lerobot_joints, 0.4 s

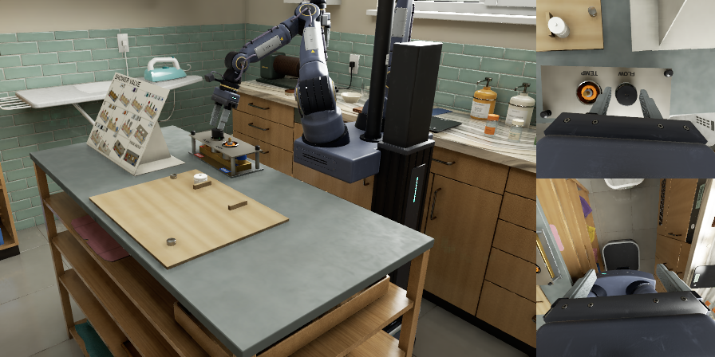R joints -42 10 -3 90 -15 92 39, 348 -82 366, 0 0 -100, 0 -100 0, 110. L joints -46 64 -103 125 56 44 4, 337 405 129, 5 37 -93, 99 -13 0, 51. Torso joints 562. Base. Camera -947 1272 563, 70 -60 -38, -65 -76 1
{"right_j1.pos": -41.6, "right_j2.pos": 10.2, "right_j3.pos": -3.4, "right_j4.pos": 90.3, "right_j5.pos": -15.1, "right_j6.pos": 92.1, "right_j7.pos": 39.2, "right_grip.pos": 100, "left_j1.pos": -46.4, "left_j2.pos": 63.7, "left_j3.pos": -102.8, "left_j4.pos": 124.7, "left_j5.pos": 56.2, "left_j6.pos": 43.5, "left_j7.pos": 4.1, "left_grip.pos": 46, "t1.pos": 561.7, "forward.pos": 0.0, "left.pos": 0.0, "turn_left.pos": 0.0}

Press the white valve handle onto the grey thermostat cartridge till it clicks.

{"right_j1.pos": -41.5, "right_j2.pos": 10.2, "right_j3.pos": -3.5, "right_j4.pos": 90.4, "right_j5.pos": -15.1, "right_j6.pos": 92.1, "right_j7.pos": 39.2, "right_grip.pos": 100, "left_j1.pos": -37.8, "left_j2.pos": 39.1, "left_j3.pos": -102.7, "left_j4.pos": 123.1, "left_j5.pos": 47.1, "left_j6.pos": 38.6, "left_j7.pos": -30.6, "left_grip.pos": 46, "t1.pos": 561.8, "forward.pos": 0.1, "left.pos": 0.0, "turn_left.pos": 0.0}
